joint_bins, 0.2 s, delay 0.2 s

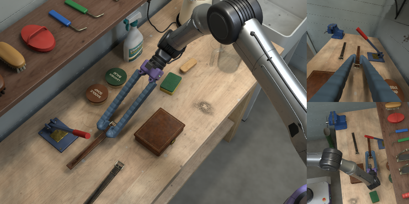R joints 17 67 83 62 67 29, 820 100 86, 7 83 -56, 100 -5 5, 21. Torso joints 348. Camera 225 659 1478, 32 -46 -83, -77 -63 5

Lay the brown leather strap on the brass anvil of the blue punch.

126 127 132 131 126 125 0 128
